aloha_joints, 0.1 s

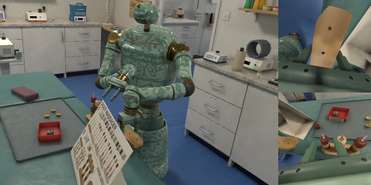R joints 44 0 -67 118 32 -144 -64, 471 19 877, 81 -7 -59, -8 -100 2, 50. L joints 78 38 -71 77 105 -108 -40, 590 261 790, 0 0 -100, 93 -36 0, 68. Torso joints 235. Base. Camera 1511 901 1463, -78 -51 -37, -57 82 8
[1.365, 0.656, -1.241, 1.348, 1.837, -1.888, -0.698, 0.62, 0.762, -0.005, -1.169, 2.052, 0.563, -2.505, -1.115, 0.46, 0.235, 0.000, 0.000, 0.000]

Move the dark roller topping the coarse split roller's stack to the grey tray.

[1.366, 0.656, -1.241, 1.349, 1.838, -1.889, -0.696, 0.57, 0.682, -0.046, -1.061, 2.138, 0.592, -2.649, -1.153, 0.46, 0.236, 0.000, 0.000, 0.000]
